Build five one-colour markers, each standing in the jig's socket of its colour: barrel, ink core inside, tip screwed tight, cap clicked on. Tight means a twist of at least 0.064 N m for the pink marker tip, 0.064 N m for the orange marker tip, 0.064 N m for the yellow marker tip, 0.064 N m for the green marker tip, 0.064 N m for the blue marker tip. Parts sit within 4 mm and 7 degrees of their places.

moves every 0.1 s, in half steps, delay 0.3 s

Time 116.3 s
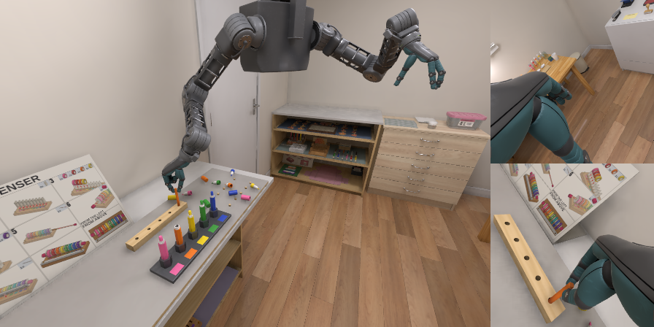C526 R430609434500600500400500492000t515536624i516556626m506544569r490540562e438534521 L650522460500600500444500583096t515512623i521394624m504394625r487393622e666514557

R536450387500476500500m500500499e492500402
R536454384500476500500m500500499r500500499e498498400
R534456385500478500500e503494400
R533458392500480500500i501494498m500500499e509490405
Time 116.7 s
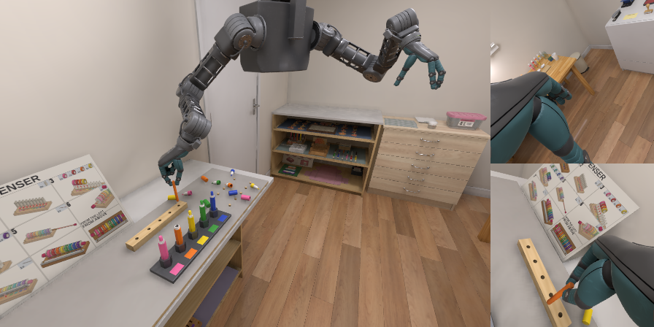C526 R435596416500600500402500479000t515536624i516556626m506544568r490541560e435533506 L650522460500600500444500583096t515512623i521394624m504394625r487393622e666514557

R530464404500484500500t501506498e512490416
R526480419500488500500r500500499e515492431
R519496435500490500500
R514512460
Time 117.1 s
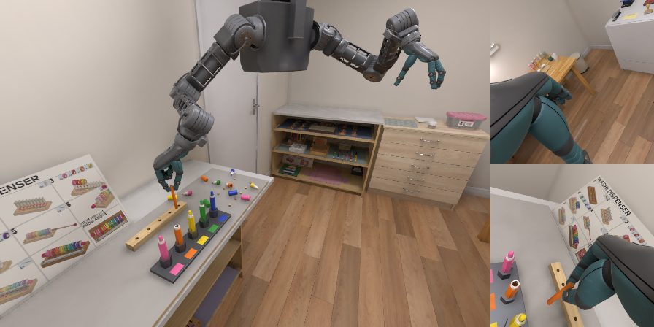C526 R442587393500600501406500465000t515536624i517556626m506544567r490541560e437532486 L650522460500600500444500583096t515512623i521394624m504394625r487393622e666514557

R507522482
R501518496
R500508500
hold
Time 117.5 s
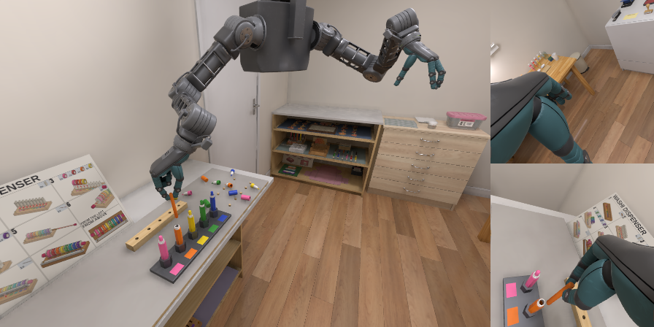C526 R446587382499600501408500460000t515536624i517556626m506544567r490541559e440532478 L650522460500600500444500583096t515512623i521394624m504394625r487393622e666514557

hold
R500500500
hold
R500502500497498500500
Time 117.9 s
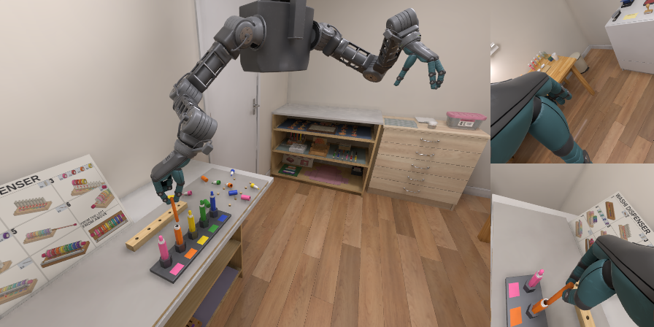C526 R446589382500600501408500460000t515536624i517556626m506544567r490541559e440532478 L650522460500600500444500583096t515512623i521394624m504394625r487393622e666514557

R503504500494498503500
R504506501496500504500
R504506501496500504500
R501506501494500503500
R500508503
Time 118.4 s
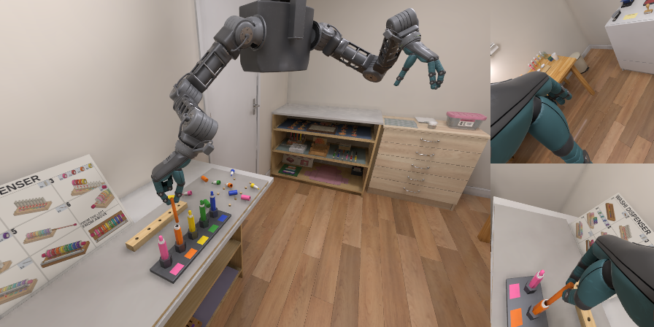C526 R446590382498600498409497459000t515536624i517556626m506544567r490541559e440532479 L650522460500600500444500583096t515512623i521394624m504394625r487393622e666514557

R500510500
R497510500
R494510500
R496510501
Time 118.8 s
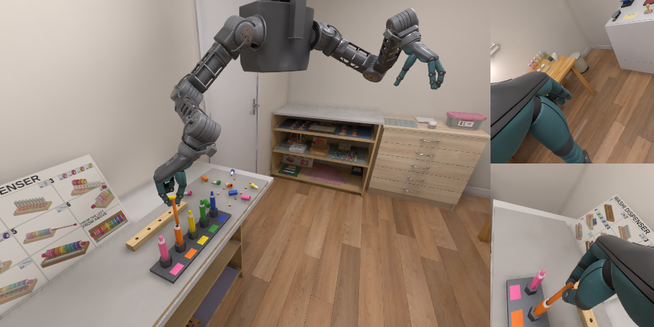C526 R447591382497600496409495459000t515536624i517556626m506544567r490541559e441533480 L650522460500600500444500583096t515512623i521394624m504394625r487393622e666514557

R497510500
R500510500t502506499
hold
hold
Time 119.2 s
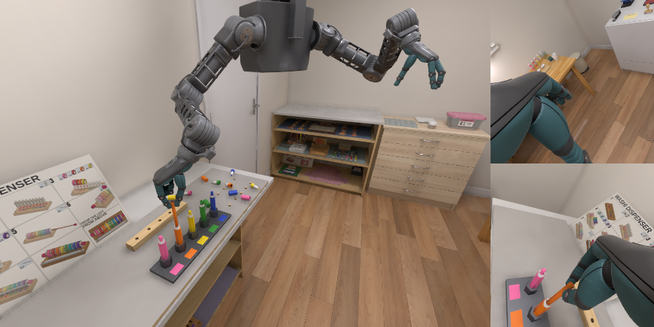C526 R446593382497600496409495459000t515536624i517556626m506544567r490541559e441533480 L650522460500600500444500583096t515512623i521394624m504394625r487393622e666514557

hold
R500502500
R500504500
R503520500
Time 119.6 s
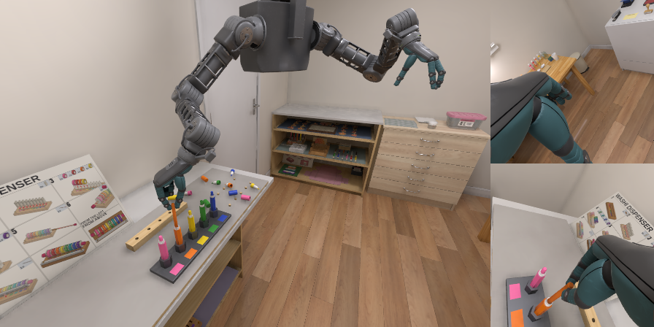C526 R446594382497600496409495459000t516536625i517556626m506544567r490541559e441534480 L650522460500600500444500583096t515512623i521394624m504394625r487393622e666514557

R503538500500502503500
R501558501
R500564500e518512493
R500556500
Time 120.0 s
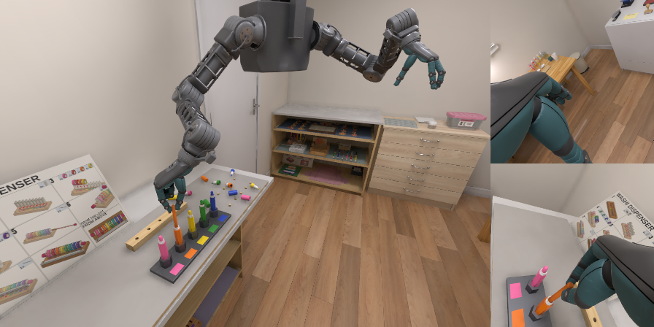C526 R446598382496600496409495460000t516536625i517556626m506544567r490541559e443535480 L650522460500600500444500583096t515512623i521394624m504394625r487393622e666514557

R501540499
R500522500
hold
hold
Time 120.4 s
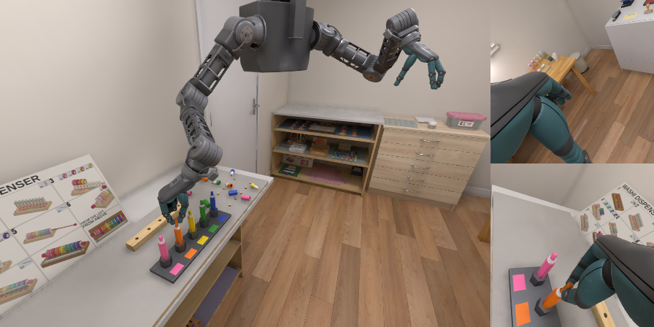C526 R446609382495600496409494460000t516536625i517556626m506544567r490541559e446537478 L650522460500600500444500583096t515512623i521394624m504394625r487393622e666514557

hold
R500502500501498499500t500505499i500495499
R500502500501496499500t500502500i500498500
R500502500500496500500t500499500i500501500
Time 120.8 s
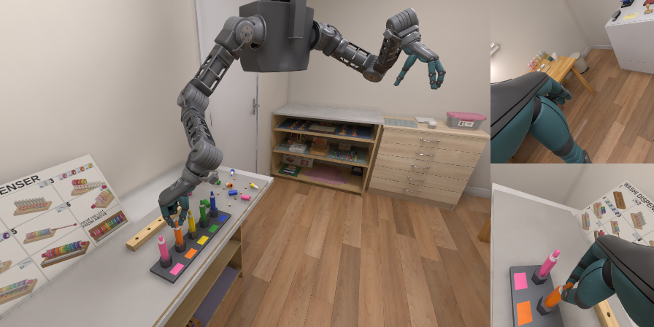C526 R446610382495600496409494460000t516536625i517556626m506544567r490541559e447537478 L650522460500600500444500583096t515512623i521394624m504394625r487393622e666514557

R500500503500494500500t500497500i500503500
R500488506t501495499i500505499
R496470510499494499500t500485499i499516499m500500502r500499503
R489448517494488497500t500488500r500499505
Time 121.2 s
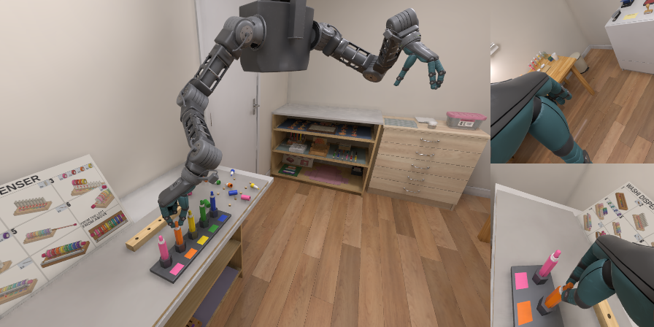C526 R446610382496600496410494457001t516535625i516557626m506544567r490541559e446537479 L650522460500600500444500583096t515512623i521394624m504394625r487393622e666514557

R476436530493478496500t499493500i499509500m500500502r500499506
R464428546491466492500m500500505e437464593
R452426557490456490500m500500505e437456615
R441440568490448487500m500500504r500500501
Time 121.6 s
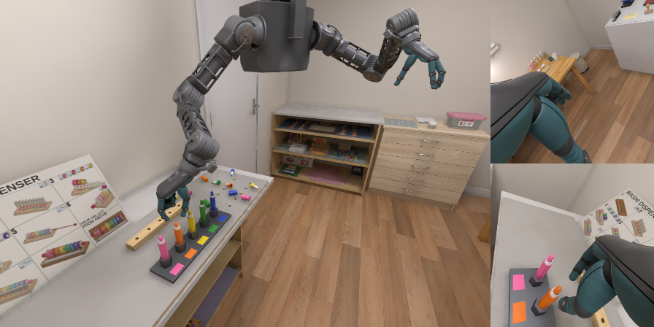C526 R444601385498600493414495449021t516522624i515572625m506544569r490540563e438533486 L650522460499600500444500583096t515512623i521394624m504394625r487393622e666514557

R437456570489444486500e450432622
R437474567490446485500e470442608
R441486563491448483500e478444582
R447494554493454485500m500500501e476438553
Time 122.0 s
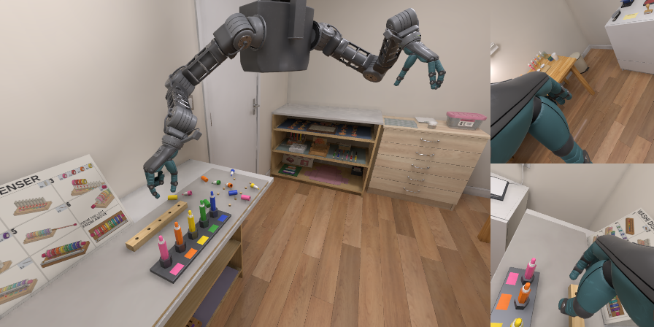C526 R434588398511599487436497423020t515522624i515572625m507544573r490540565e426522510 L650522460499600500444500583096t515512623i521394624m504394625r487393622e666515557

R454498547496462487500e476438530
R459500541497466489500e485458516
R459500541497468489500e500492517
R455502546498466487500e520530522
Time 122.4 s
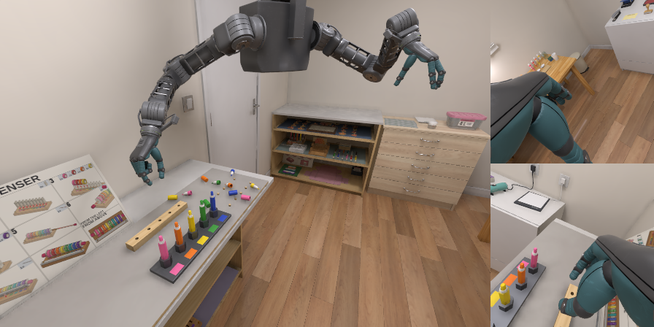C526 R423586409525596489464498407020t515522624i515572625m507544574r490540566e421509523 L650522460499600500444500583096t515512623i521394624m504394625r487393622e666514557

R454502550498462487500e533558515
R455500551498464487500e533560504
R458500548498468490500e525546494
R466502537500476492500e515530487
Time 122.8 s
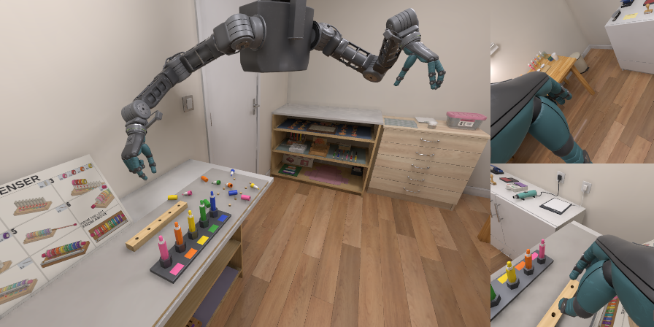C526 R414586419535594495487500401020t515522624i515572625m507544574r490540566e424513526 L650522460499600500444500583096t515512623i521394624m504394625r487393622e666515557

R475502526500482494500e508520486
R486500514e504510490
hold
hold
